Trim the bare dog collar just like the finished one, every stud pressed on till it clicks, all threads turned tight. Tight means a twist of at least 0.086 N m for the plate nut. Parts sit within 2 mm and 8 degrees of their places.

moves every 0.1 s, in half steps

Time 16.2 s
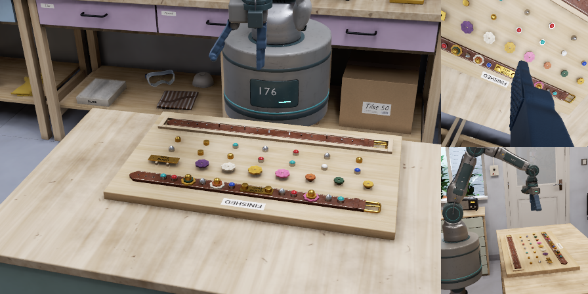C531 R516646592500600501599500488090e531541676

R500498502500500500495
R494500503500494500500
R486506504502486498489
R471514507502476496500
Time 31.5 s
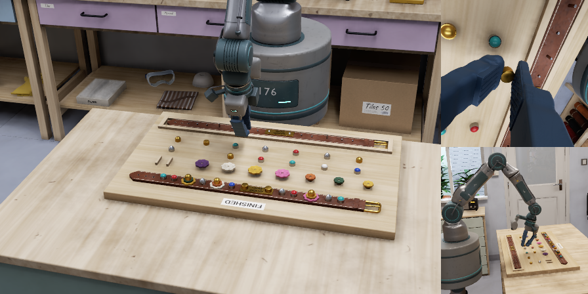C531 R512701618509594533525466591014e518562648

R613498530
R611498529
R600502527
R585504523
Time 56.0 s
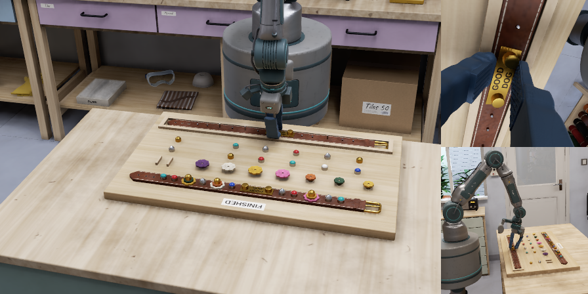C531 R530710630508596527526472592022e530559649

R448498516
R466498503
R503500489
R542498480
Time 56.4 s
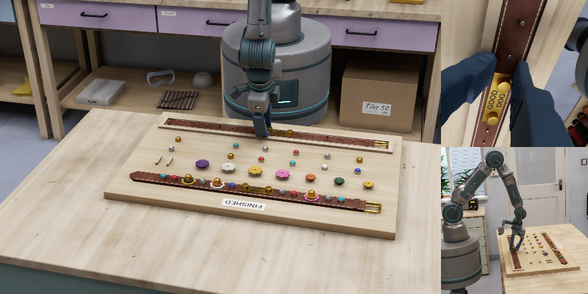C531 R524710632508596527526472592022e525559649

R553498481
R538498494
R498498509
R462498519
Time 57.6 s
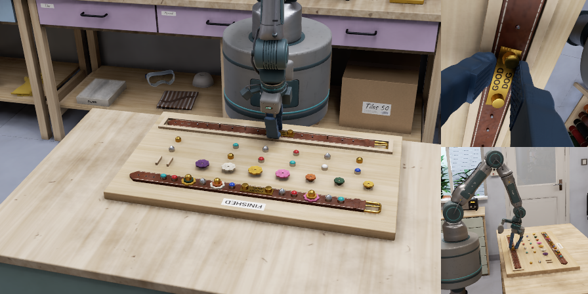C531 R530710630507596527526472592022e530559649

R450498516
R467498501
R505500488
R542500480
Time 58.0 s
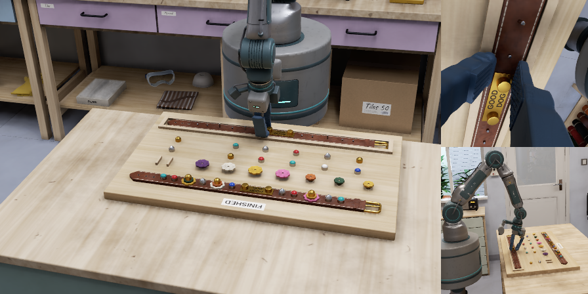C531 R524709632508596527526472592022e526559649

R551498482
R535498492
R500498506
R464498518
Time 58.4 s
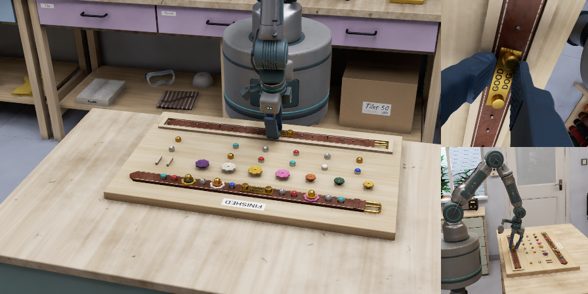C531 R530710630507596527526472592022e530559649

R450496516
R466498503
R503500489
R542500480
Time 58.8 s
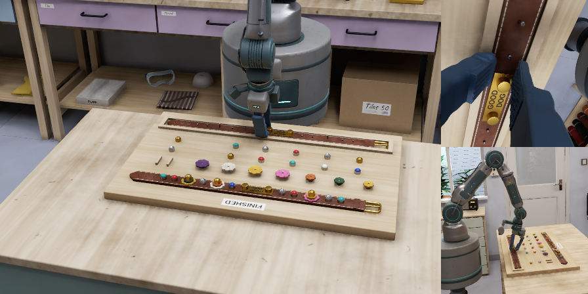C531 R524709632508596527526472592022e525559649

R553500481
R537498492
R500498506
R462496519
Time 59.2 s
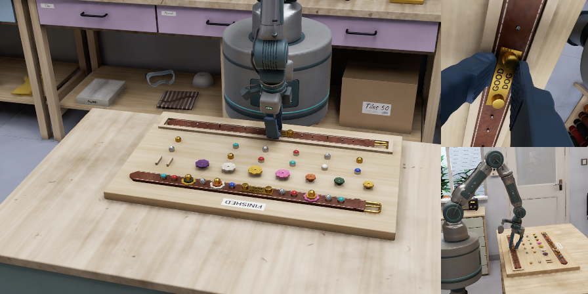C531 R530710630507596527526472592022e530559649

R450498516
R468498503
R503500489
R538500481
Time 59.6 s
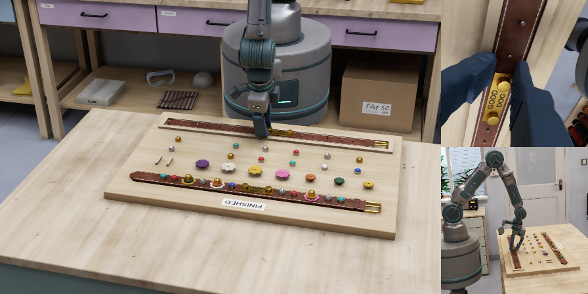C531 R524709632508596527526472592022e525559649

R549500480
hold
R510498491
hold
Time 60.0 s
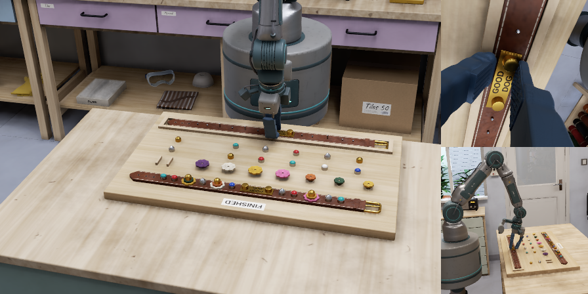C531 R530710630508596527527472592022e529560648

hold
hold
R506498500
R505498505
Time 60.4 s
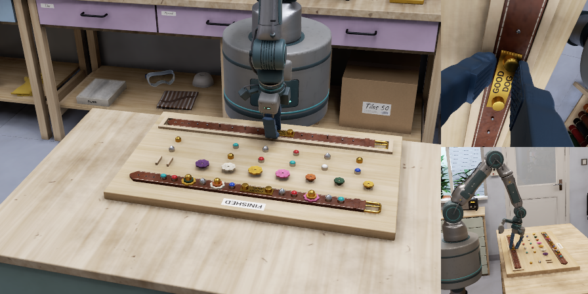C531 R530709630508596527527472592022e530560648

R481498514
R455498517
R457498510
R482498495
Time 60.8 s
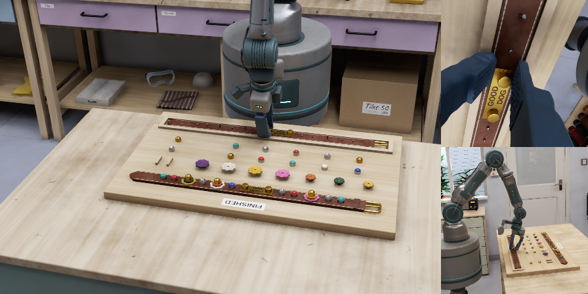C531 R524709632508596526526472592022e525559650

R525500485
R550500480
R548498485
R520498499
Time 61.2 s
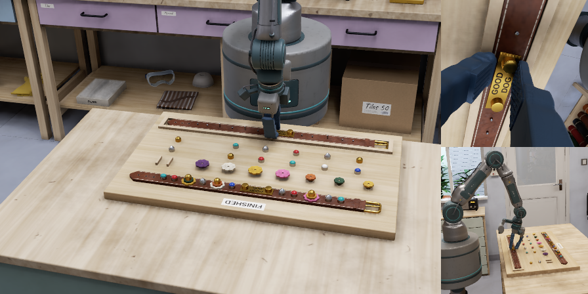C531 R530710630508596527526472592022e530560648

R478498512
R451498518
R457498510
R484498496
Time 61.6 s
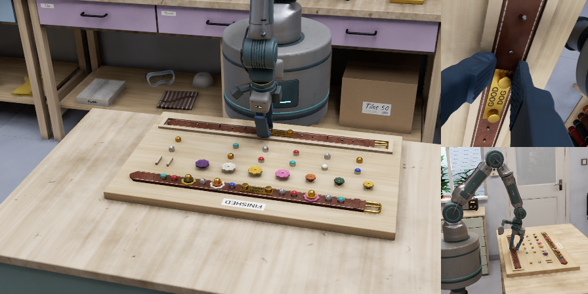C531 R524710632508596526526472592022e525559650

R525498485
R550498480
R548500485
R523498500
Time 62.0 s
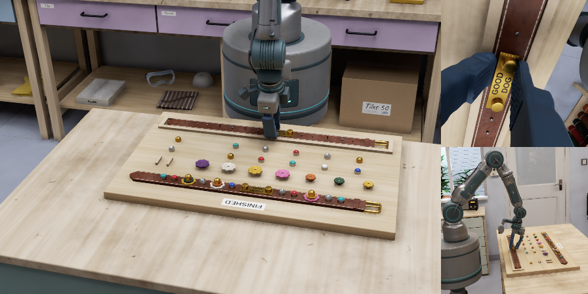C531 R530709630508596527526472592022e530560648

R480498512
R451496518
R455498510
R484500496
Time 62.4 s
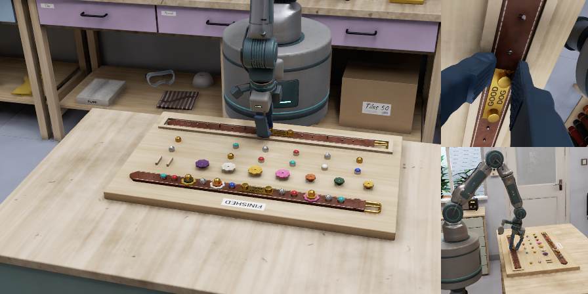C531 R524709632508596526526472592022e525559650

R527500484
R552500479
R546498485
R520498499
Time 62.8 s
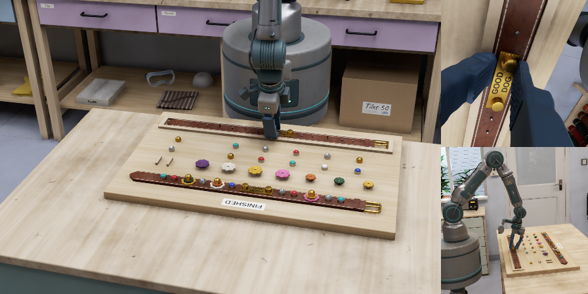C531 R530710630508596527526472592022e530560648

R480498512
R453498517
R457498510
R482498495
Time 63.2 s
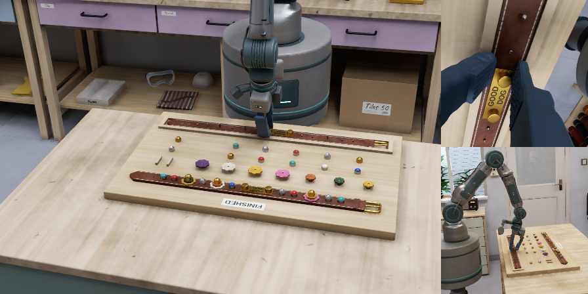C531 R524710632508596526526472592022e525559650

R523500485
R546500479
R542500480
hold
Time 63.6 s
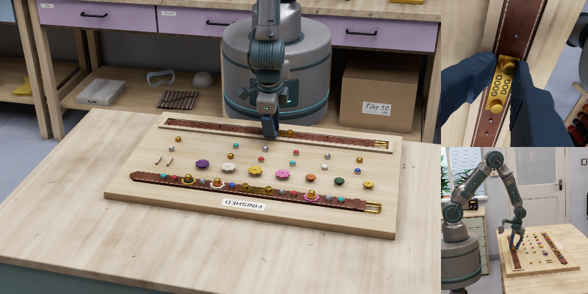C531 R529710630508596528526471592022e529560648

hold
hold
R506498498
R505496505
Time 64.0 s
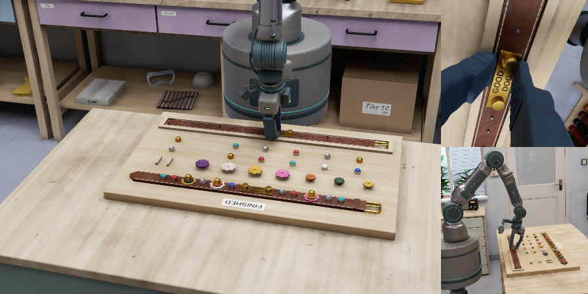C531 R530710630508596527527472592022e530560648

R482496511
R457498516
R459498509
R484500496
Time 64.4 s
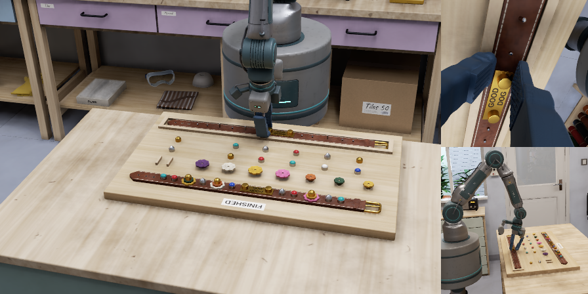C531 R524709632508596527526472592022e526559650

R525500485
R548500478
R544498486
R522498498
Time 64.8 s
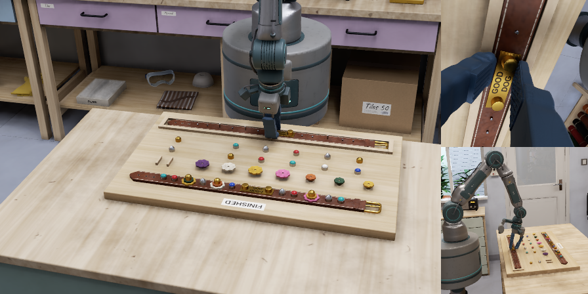C531 R530709630507596527526472592022e530560648

R484498511
R457498516
R459498509
R484498496
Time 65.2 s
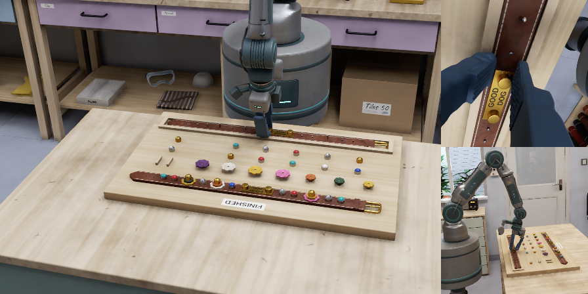C531 R524710632508596527526472592022e526559649

R523500485
R549500480
R544498486
R522496498
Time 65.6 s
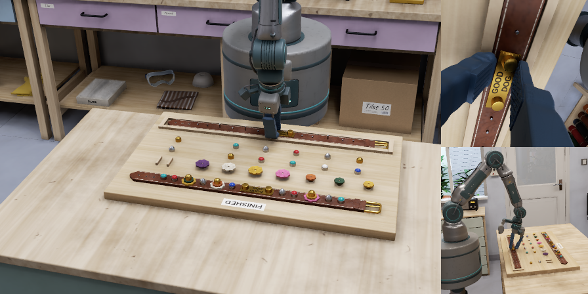C531 R530709630507596527526472592022e530560648

R484498511
R457498518
R459498509
R482498495
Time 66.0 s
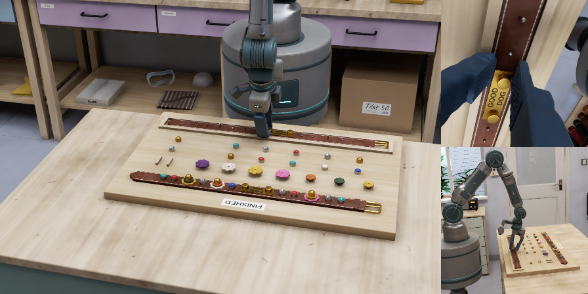C531 R524709632508596526526472592022e526559650

R523500485
R549500480
R546500485
R522498498
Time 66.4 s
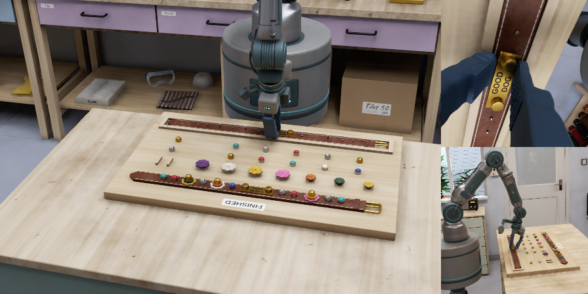C531 R530710630507596527526472592022e530560648

R484496511
R457496518
R459498509
R482500497
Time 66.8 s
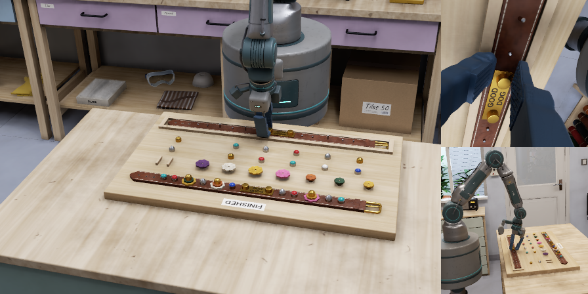C531 R524709632508596526526472592022e526559650

R521500486
R544500480
R540500481
hold
